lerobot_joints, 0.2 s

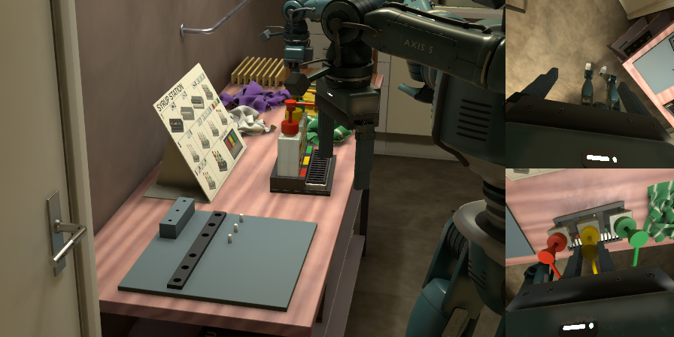R joints 71 117 -86 74 -78 80 -16, 132 -736 245, 0 -1 -100, -47 -88 0, 28. L joints 126 43 -104 98 117 -98 53, 436 202 438, 0 0 -100, 0 -100 0, 110. Torso joints 462. Base. Camera 909 1178 884, -30 -87 -39, -95 33 0
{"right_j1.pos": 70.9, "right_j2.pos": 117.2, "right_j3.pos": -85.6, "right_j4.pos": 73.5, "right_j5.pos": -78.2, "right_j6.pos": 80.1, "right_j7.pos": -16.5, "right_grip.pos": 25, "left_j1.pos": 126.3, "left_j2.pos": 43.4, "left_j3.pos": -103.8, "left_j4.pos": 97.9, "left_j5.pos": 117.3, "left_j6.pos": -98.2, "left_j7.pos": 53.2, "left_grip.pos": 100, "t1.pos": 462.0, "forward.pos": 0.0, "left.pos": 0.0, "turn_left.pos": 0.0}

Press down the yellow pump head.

{"right_j1.pos": 70.5, "right_j2.pos": 116.3, "right_j3.pos": -86.4, "right_j4.pos": 72.8, "right_j5.pos": -78.2, "right_j6.pos": 80.0, "right_j7.pos": -16.4, "right_grip.pos": 17, "left_j1.pos": 126.2, "left_j2.pos": 43.4, "left_j3.pos": -103.8, "left_j4.pos": 97.8, "left_j5.pos": 117.3, "left_j6.pos": -98.2, "left_j7.pos": 53.2, "left_grip.pos": 100, "t1.pos": 462.0, "forward.pos": 0.0, "left.pos": 0.0, "turn_left.pos": 0.0}
